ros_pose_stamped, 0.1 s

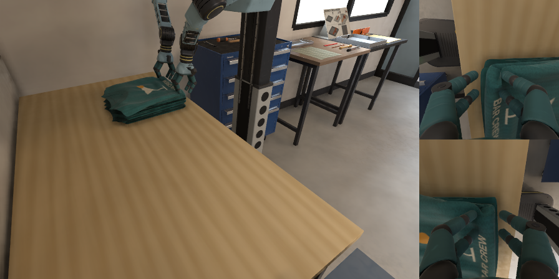R 324 -256 89, 17 0 -98, -98 0 -17, 36, tips 19 -28 131, 19 24 130, -19 25 130, -19 -27 130. L 320 -38 88, 17 -1 -99, 99 0 17, 37, tips 18 28 130, 19 -26 131, -19 -26 130, -19 26 131. Base. Camera 798 934 546, -45 -68 -58, -84 55 0
right_pose: {position: {x: 0.3236, y: -0.2562, z: 0.0890}, orientation: {x: -0.703, y: 0.706, z: -0.062, w: 0.062}}
right_gripper: {position: 0.0357}
right_thumb: {thumb_x: 0.0187, thumb_y: -0.0277, thumb_z: 0.1305}
right_index: {index_x: 0.0186, index_y: 0.0242, index_z: 0.1304}
right_middle: {middle_x: -0.0186, middle_y: 0.0246, middle_z: 0.1302}
right_ring: {ring_x: -0.0186, ring_y: -0.0266, ring_z: 0.1304}
left_pose: {position: {x: 0.3200, y: -0.0382, z: 0.0885}, orientation: {x: 0.706, y: 0.703, z: 0.057, w: 0.063}}
left_gripper: {position: 0.0375}
left_thumb: {thumb_x: 0.0184, thumb_y: 0.0279, thumb_z: 0.1305}
left_index: {index_x: 0.0186, index_y: -0.0258, index_z: 0.1306}
left_middle: {middle_x: -0.0186, middle_y: -0.0259, middle_z: 0.1304}
left_ring: {ring_x: -0.0186, ring_y: 0.0263, ring_z: 0.1306}
base: {forward: 0.0000, left: 0.0000, turn_left: 0.000}

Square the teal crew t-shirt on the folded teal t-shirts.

right_pose: {position: {x: 0.3094, y: -0.2560, z: 0.0962}, orientation: {x: -0.704, y: 0.707, z: -0.043, w: 0.044}}
right_gripper: {position: 0.0410}
right_thumb: {thumb_x: 0.0187, thumb_y: -0.0287, thumb_z: 0.1315}
right_index: {index_x: 0.0186, index_y: 0.0292, index_z: 0.1314}
right_middle: {middle_x: -0.0186, middle_y: 0.0285, middle_z: 0.1318}
right_ring: {ring_x: -0.0186, ring_y: -0.0300, ring_z: 0.1316}
left_pose: {position: {x: 0.3057, y: -0.0380, z: 0.0970}, orientation: {x: 0.707, y: 0.705, z: 0.040, w: 0.044}}
left_gripper: {position: 0.0422}
left_thumb: {thumb_x: 0.0185, thumb_y: 0.0298, thumb_z: 0.1313}
left_index: {index_x: 0.0186, index_y: -0.0286, index_z: 0.1311}
left_middle: {middle_x: -0.0186, middle_y: -0.0286, middle_z: 0.1309}
left_ring: {ring_x: -0.0186, ring_y: 0.0294, ring_z: 0.1311}
base: {forward: 0.0001, left: 0.0000, turn_left: 0.000}
